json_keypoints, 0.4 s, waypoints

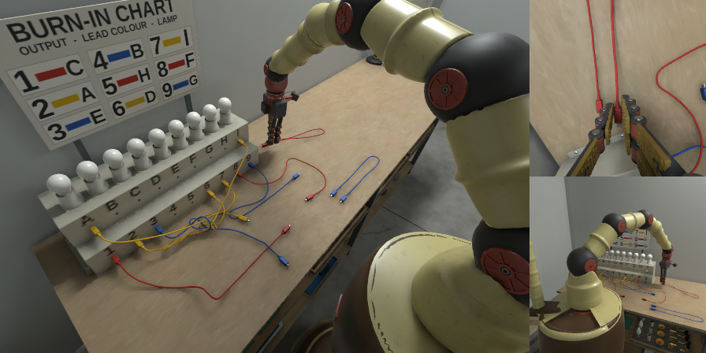R 591 -509 62, 1 0 -100, -78 62 -1, 13. Base. Camera 279 290 688, 28 -66 -70, -91 -41 2
{"arm": {"points": [589.8, -508.6, 182.2, 604.3, -519.0, 62.5, 578.5, -498.6, 62.1]}, "base": [0.0, 0.0, 0.000]}

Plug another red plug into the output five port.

{"arm": {"points": [596.8, -451.4, 265.9, 604.3, -458.6, 145.9, 592.0, -442.8, 145.9]}, "base": [0.2, 0.0, 0.000]}
